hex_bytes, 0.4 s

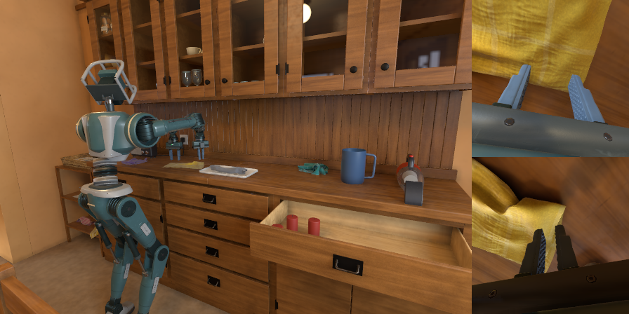R -259 359 1801, -1 100 0, 90 1 44, 14. L -457 369 1850, 0 100 0, -96 0 28, 50. Base. Camera 599, -1 20 98, 100 3 0

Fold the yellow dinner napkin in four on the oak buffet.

8818258207E87F6B9CDE77A17ED82E8008028198B2800800800
